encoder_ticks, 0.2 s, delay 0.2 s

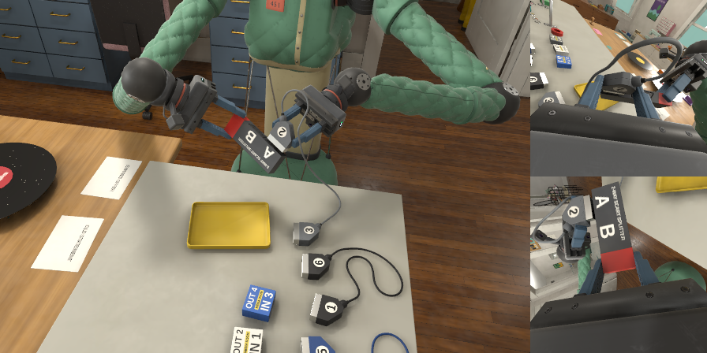R joints 60 17 -36 86 -77 95 31, 818 41 170, -32 78 -54, 33 -44 -84, 49. L joints 56 54 -53 120 -149 36 -121, 837 168 187, 84 -52 -16, -48 -84 24, 50. Torso joints 544. Camera 1565 314 715, -73 -19 -66, -28 96 3
2726,2243,1639,3025,1171,3124,2396,49,2690,2663,1446,3414,350,2461,667,50,544

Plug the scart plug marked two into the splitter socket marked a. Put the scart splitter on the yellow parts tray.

2723,2244,1641,3027,1171,3119,2400,39,2686,2660,1447,3413,342,2459,666,40,544
